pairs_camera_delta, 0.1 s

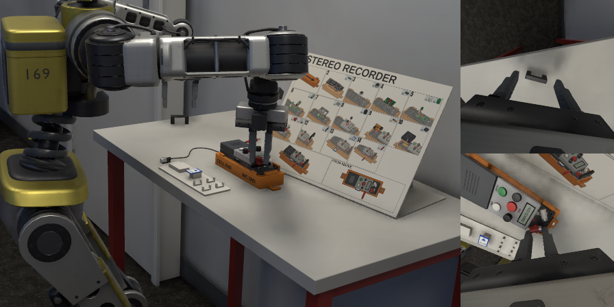R 66 9 1642, -4 94 33, 98 11 -18, 21. L -146 -145 2084, -5 94 33, 98 -1 18, 72. Base. Camera 615, 4 -94 -33

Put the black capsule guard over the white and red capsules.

R: position x=+0 y=+6 z=+2 grip=-9 | base forward=+0 left=+0 turn_left=+0.0
